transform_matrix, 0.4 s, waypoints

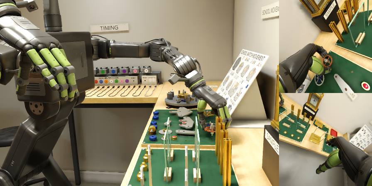R 350 -458 254, 0 0 -100, 100 0 0, 96, tips 15 -12 123, 21 106 124, 4 106 125, -13 107 122, -28 104 102. L 605 -2 40, 2 0 -100, -94 33 -2, 41, tips 15 -18 124, 24 -74 125, 6 -74 126, -10 -41 57, -22 -41 52. Base. Camera 683 -835 344, -36 91 -21, 93 35 -5
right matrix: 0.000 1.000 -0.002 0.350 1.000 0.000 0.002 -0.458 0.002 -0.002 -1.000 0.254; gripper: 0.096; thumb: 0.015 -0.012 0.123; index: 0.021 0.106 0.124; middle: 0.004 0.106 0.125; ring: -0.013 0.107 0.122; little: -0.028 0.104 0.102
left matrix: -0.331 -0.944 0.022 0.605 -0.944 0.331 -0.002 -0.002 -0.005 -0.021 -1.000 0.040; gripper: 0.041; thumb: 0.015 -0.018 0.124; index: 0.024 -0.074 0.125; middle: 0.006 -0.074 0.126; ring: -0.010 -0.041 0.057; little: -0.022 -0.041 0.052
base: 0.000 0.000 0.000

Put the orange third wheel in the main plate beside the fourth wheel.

left matrix: -0.322 -0.946 0.020 0.598 -0.947 0.322 -0.002 0.019 -0.005 -0.019 -1.000 0.072; gripper: 0.026; thumb: 0.016 -0.028 0.123; index: 0.023 -0.070 0.125; middle: 0.006 -0.070 0.124; ring: -0.010 -0.043 0.056; little: -0.021 -0.042 0.051
